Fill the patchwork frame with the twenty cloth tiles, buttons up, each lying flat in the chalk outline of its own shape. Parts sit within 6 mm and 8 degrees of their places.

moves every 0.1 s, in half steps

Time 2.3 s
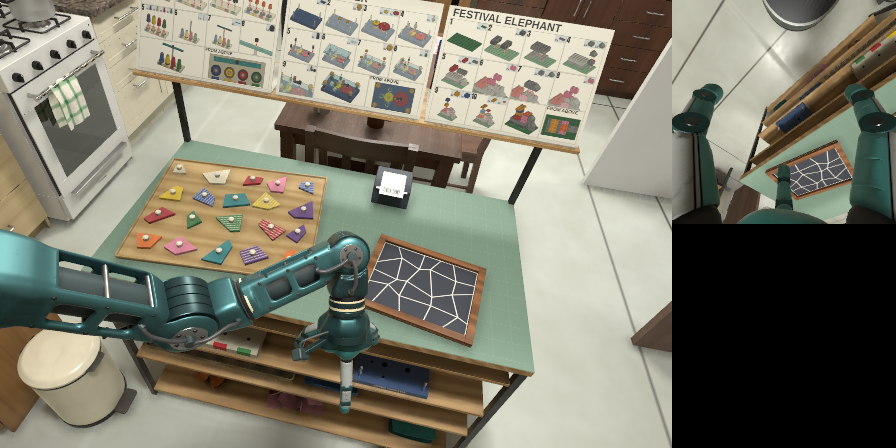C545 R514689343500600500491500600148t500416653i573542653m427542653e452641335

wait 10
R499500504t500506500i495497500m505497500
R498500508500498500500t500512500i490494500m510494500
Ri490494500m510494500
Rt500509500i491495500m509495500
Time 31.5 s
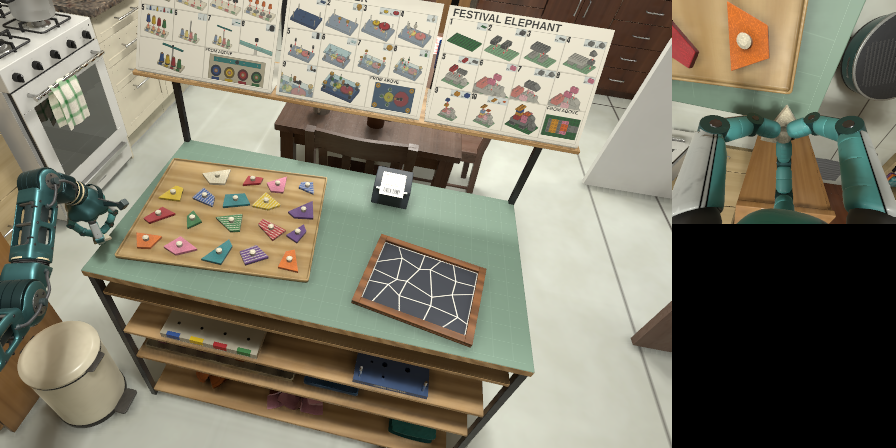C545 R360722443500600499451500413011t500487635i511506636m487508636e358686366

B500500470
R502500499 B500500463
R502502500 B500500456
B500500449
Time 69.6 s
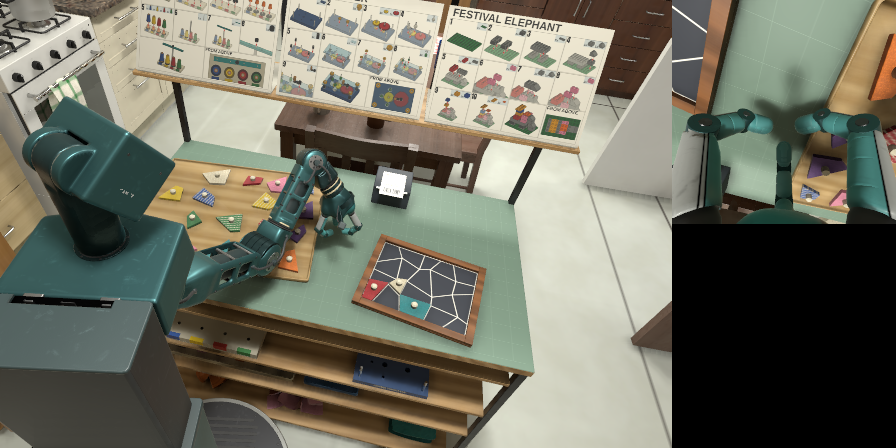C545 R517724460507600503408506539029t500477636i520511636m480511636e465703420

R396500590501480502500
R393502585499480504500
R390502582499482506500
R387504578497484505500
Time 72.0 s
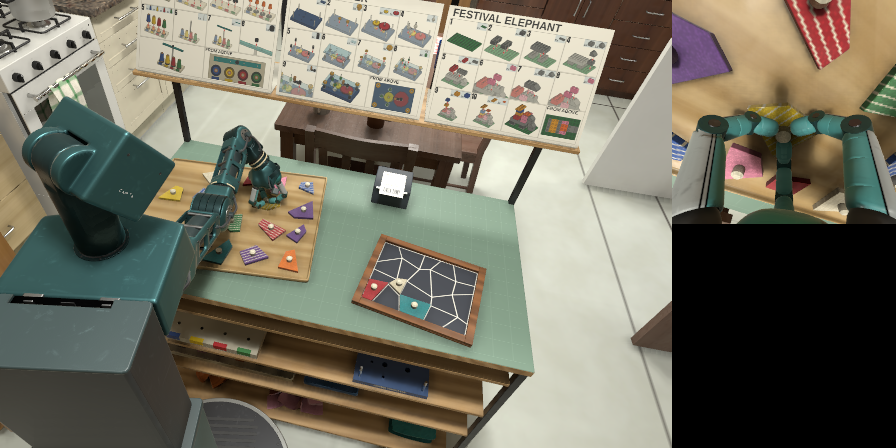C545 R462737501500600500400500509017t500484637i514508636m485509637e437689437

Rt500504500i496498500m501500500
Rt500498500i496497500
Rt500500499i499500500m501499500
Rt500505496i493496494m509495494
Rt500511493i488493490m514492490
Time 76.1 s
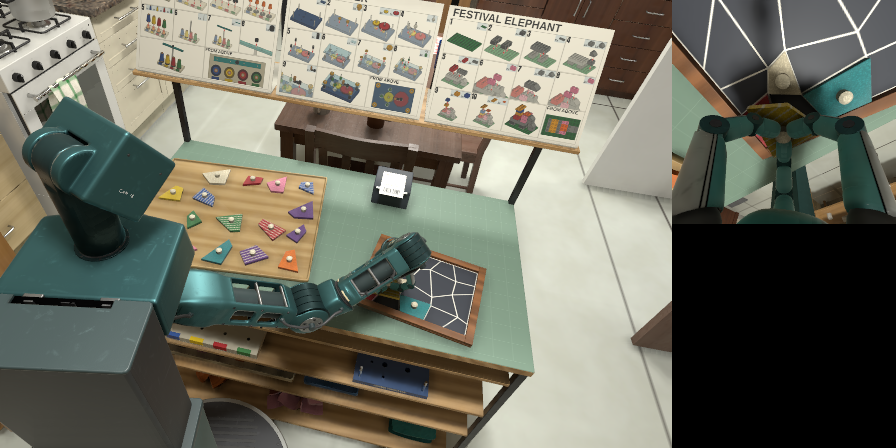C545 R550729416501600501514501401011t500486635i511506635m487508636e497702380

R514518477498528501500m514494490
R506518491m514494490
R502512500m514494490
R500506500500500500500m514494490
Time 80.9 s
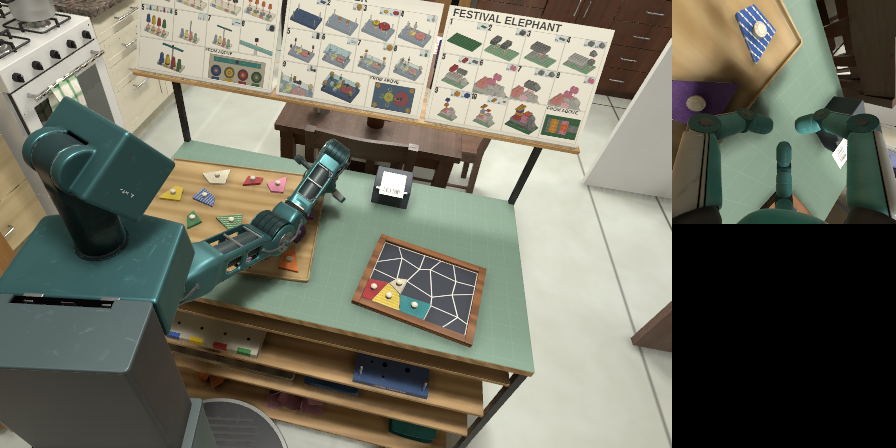C545 R510720502530580551588456518029t500478636i519511637m480511637e474689423

R419498573487422450500
R415500564487422452500
R410498558487422454500
R406498549487420454500
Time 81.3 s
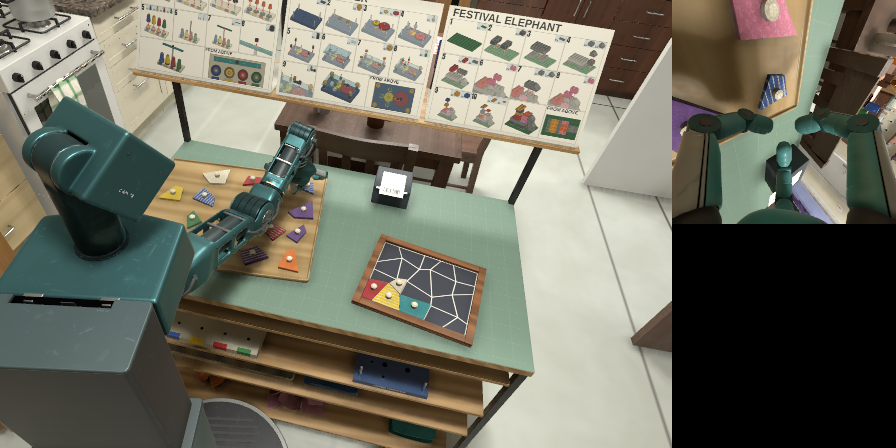C545 R492720515525576560545436562029t500478636i519511637m480511637e462683432

R404498541485420453500
R402500530485422453500
R402500524485422453500
R400500515480422454500
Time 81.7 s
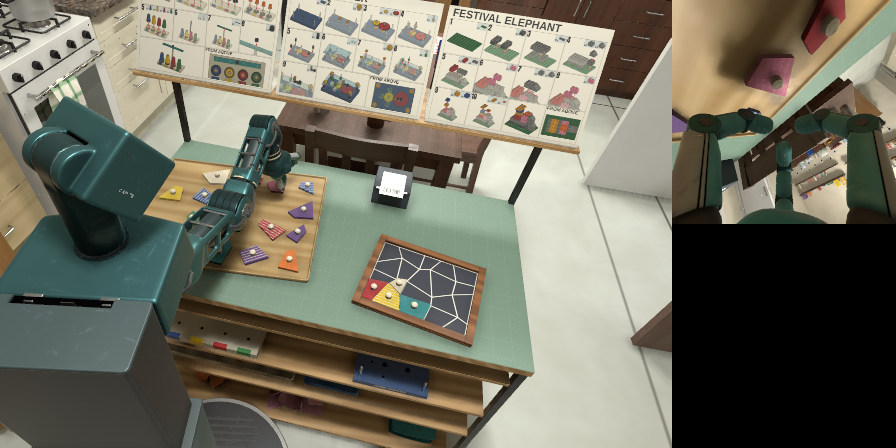C545 R472720521515576563482439577029t500478636i519511637m480511637e448685437

R398498506476422455500
R394500495473422457500
R390504486471422458500
R384504476466424461500
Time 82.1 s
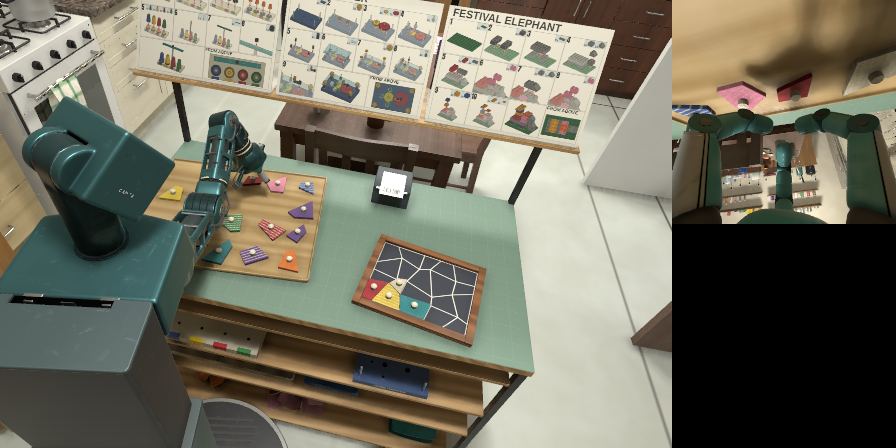C545 R450720519507584554428467561029t500478636i519511637m480511637e433689438

R376506470463426464500
R369506464461428472500
R368510460460432478500
R371512455460436486500
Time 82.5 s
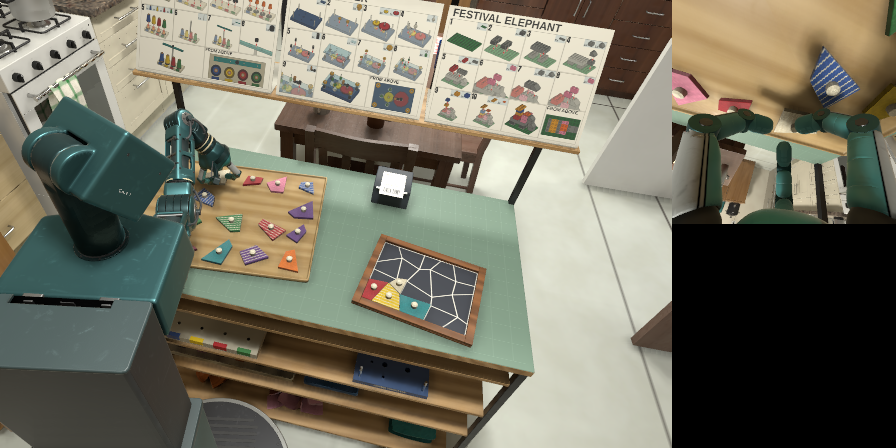C545 R423722511502595531402495522029t500478636i519511637m480511637e416690436

R372516453459438492500
R377522456458436494500
R383526466463432493500
R402526489475432494500
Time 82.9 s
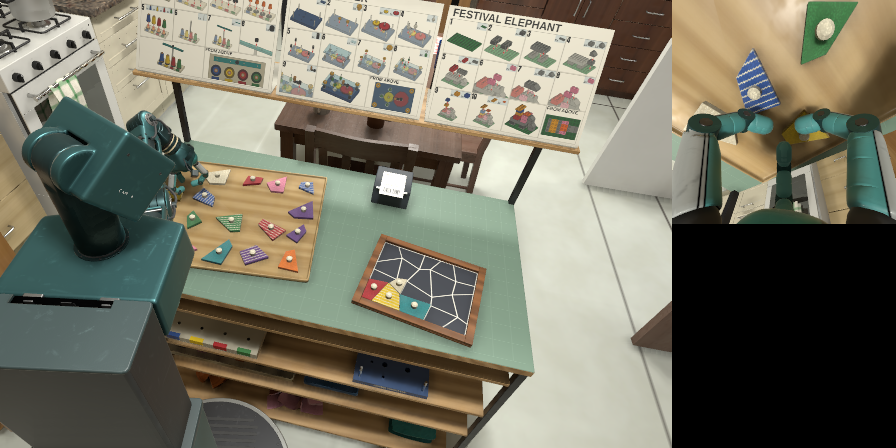C545 R398727502500600503403501475029t500478636i519511637m480511637e403685435

R423522512486438497500
R452520519496456501500
R472518516500474502500
R489512510501488502500
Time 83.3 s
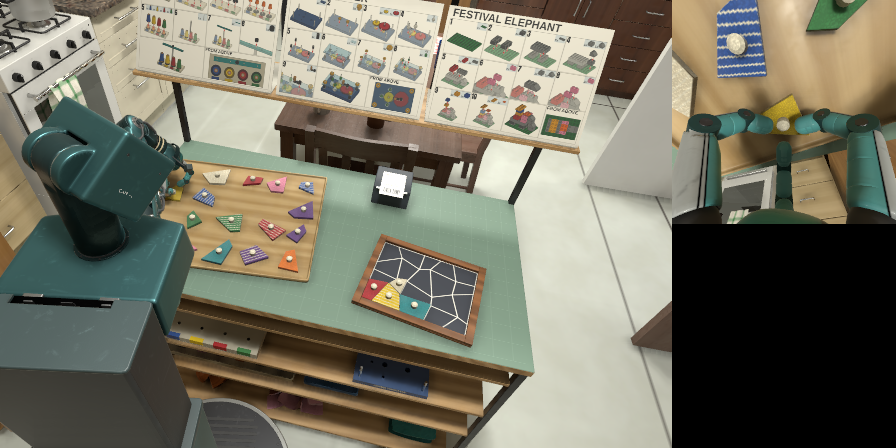C545 R389731505501600499414500449029t500478636i519511637m480511637e397679435

R495504505
R500502502
hold
hold
R502516500
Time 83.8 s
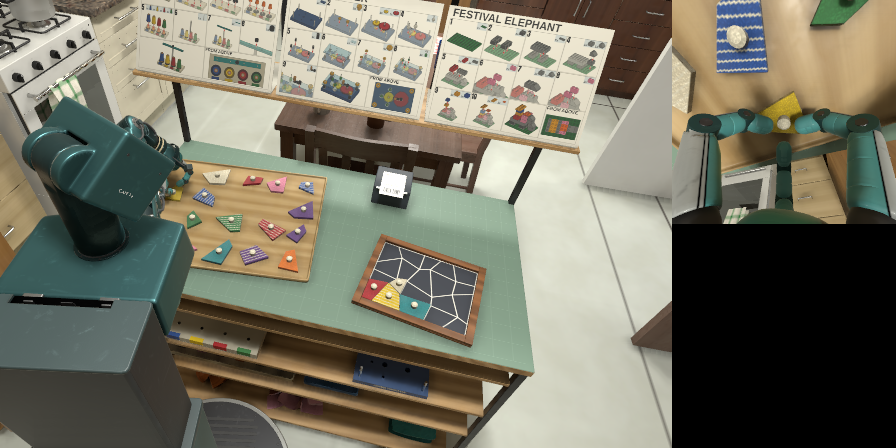C545 R388732505500600500414500448029t500478636i519511637m480511637e397679435

R500530498502500499500
R500532498
R500522500
hold
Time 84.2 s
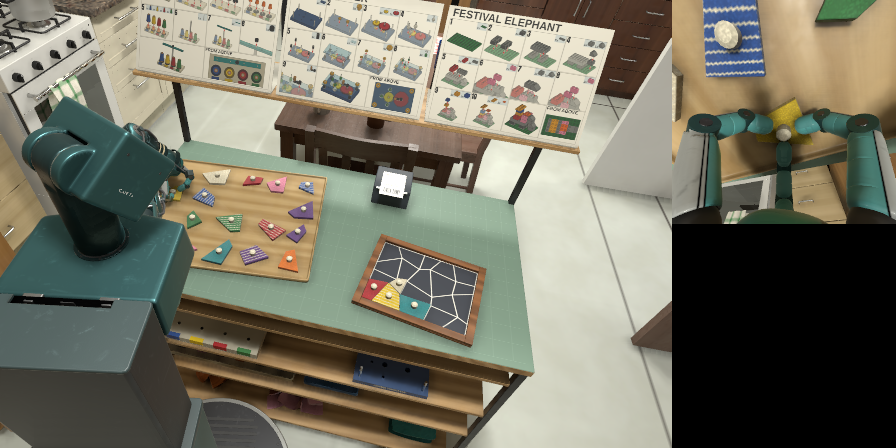C545 R388737505500600501414501448029t500478636i519511637m480511637e397682434

hold
Rt500503500i498499500m503499500
Rt500505500i496497500m505497500
Rt500505500
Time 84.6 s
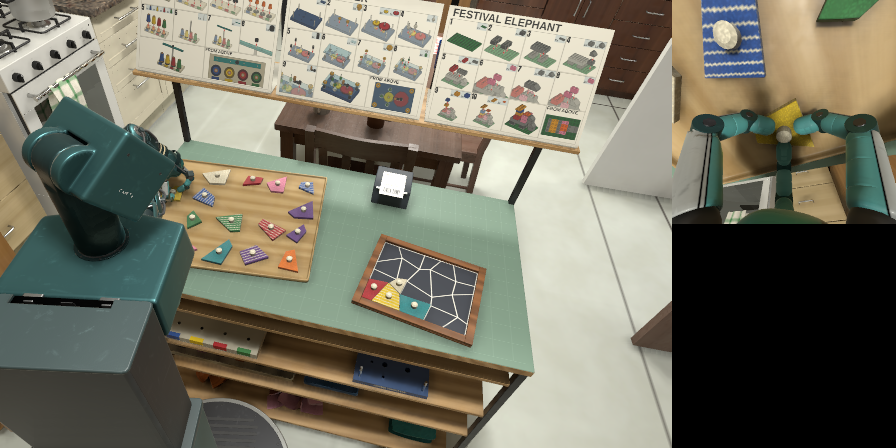C545 R388737505500600501414501448025t500480636i518510637m482510637e397682434

Rt500504500i496497500m505497500
Rt500503500i496497500m505497500
Rt500503500i496497500
Rt500504500i496497500m501500500
R500502500t500502498i497498497m504498497
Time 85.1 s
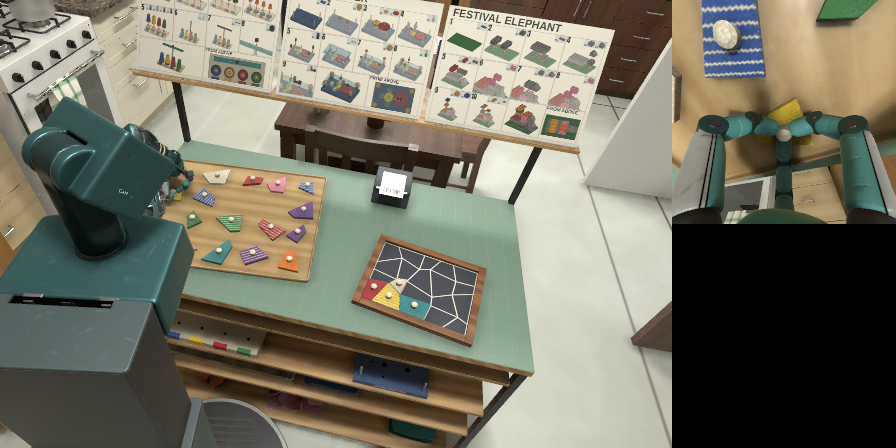C545 R388737505500600501414501448014t500485637i513508637m487508637e397682434

R500502500t500507494i490494491m511493491
Rt500509492i487492488m515491488
Rt500508494i488493490m513492490
Ri488493491
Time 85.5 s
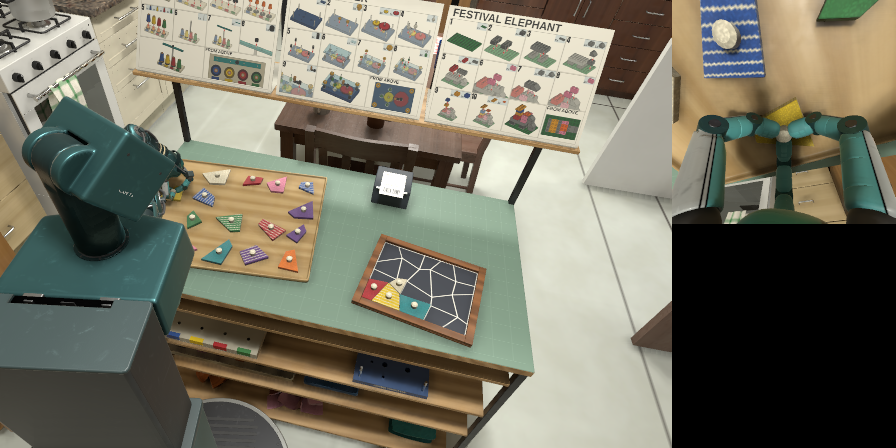C545 R388738505500600501414501448011t500486635i512507635m488507635e397682434

hold
hold
R500496500
R500482500e500478502
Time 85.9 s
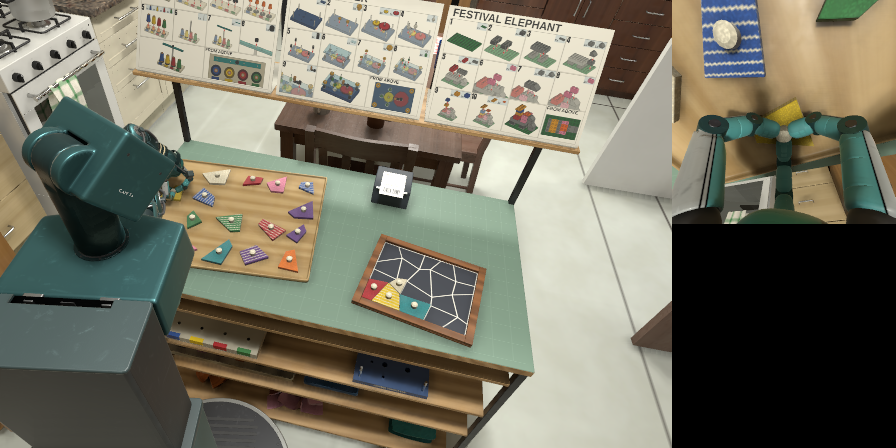C545 R388737505500600501414501448011t500486635i512507635m488507635e397682434

R500466500e500458502
R500450500e500446502
R500444498e500450500
R500440500e500450500
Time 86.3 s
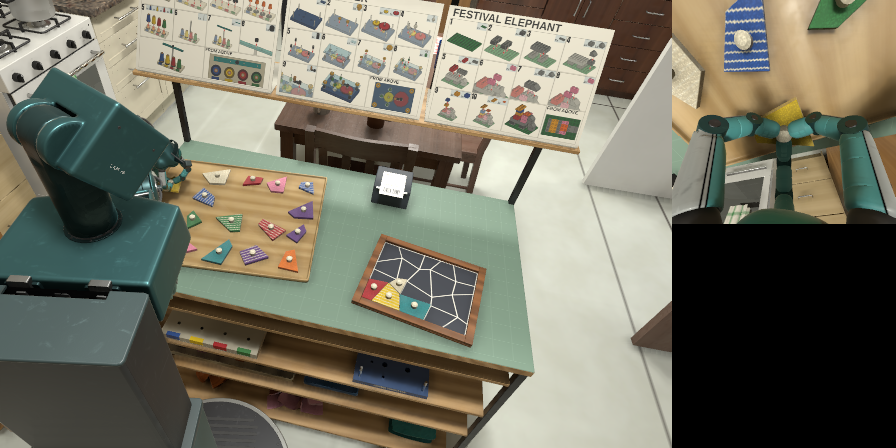C545 R388728505500600501414501448011t500486635i512507635m488507635e397672434

R500446500e500450500
R500458500e500452500
R500474500e500464500
hold
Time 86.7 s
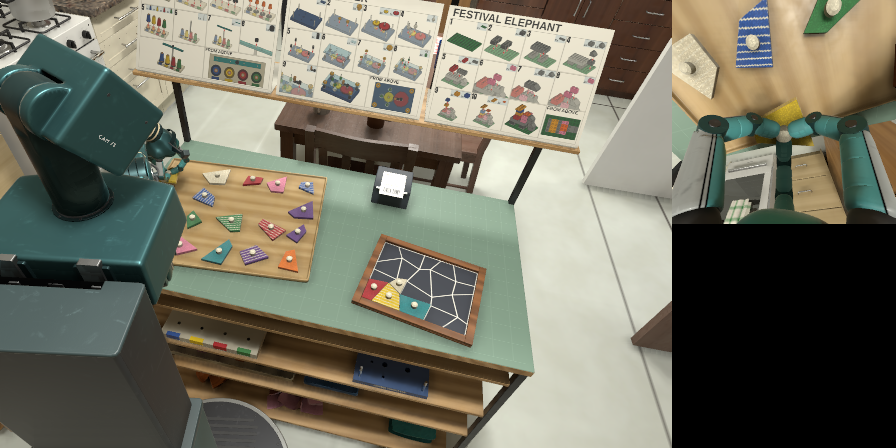C545 R388719505500600501414501448011t500486635i512507635m488507635e397663434

hold
R500500500
hold
hold
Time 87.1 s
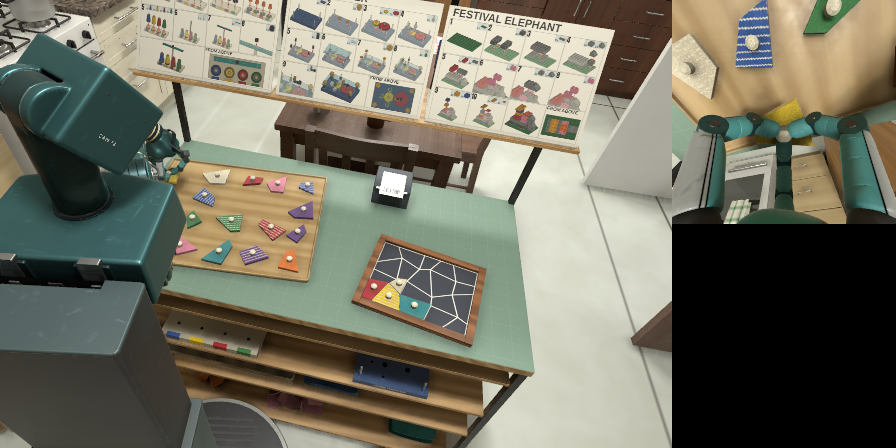C545 R388719505500600501414501448011t500486635i512507635m488507635e397663434

B498500500
R500500500 B490500501
B478500503
B465500505
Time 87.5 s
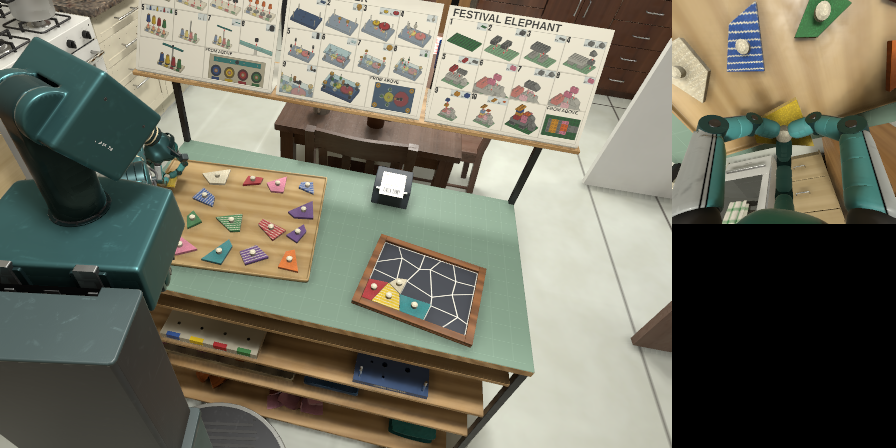C545 R388720500500600500415500448011t500486635i512507635m488507635e397663430

B454500507
B444500509
B438499510
B433499510
